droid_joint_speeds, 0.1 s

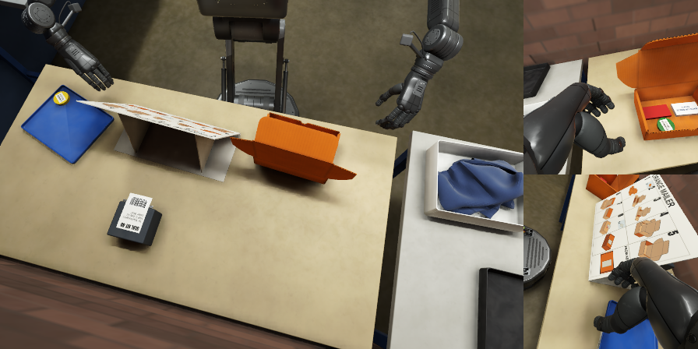R joints 81 112 -93 109 126 -60 -72, 256 -477 937, 0 1 -100, 58 82 1, 67, tips 15 6 124, 21 88 126, 4 88 125, -12 88 122, -27 90 109. L joints 80 100 -81 106 117 -44 3, 395 430 1018, 5 -47 -88, -100 0 -5, 52, tips 15 -13 124, 21 -80 125, 4 -80 125, -13 -81 122, -27 -83 109. Torso joints 306. Base. Camera 873 129 1818, -32 -4 -95, -6 100 -2

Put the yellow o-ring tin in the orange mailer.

[0.09, -0.02, -0.09, -0.77, 0.10, 0.02, 0.08, 0.33, 0.001, 0.030, 0.000, 0.000, 0.000, 0.000, 0.000, -0.012, 0.000, 0.000, 0.000, 0.000, 0.000, 0.000, 0.000, 0.01, 0.01, 0.02, 0.00, 0.00, -0.03, 0.01, 0.46, 0.000, 0.000, 0.000, 0.000, 0.000, 0.000, 0.000, 0.000, 0.000, 0.000, 0.000, 0.000, 0.000, 0.000, 0.000, -0.009, 0.000, 0.000, 0.00]
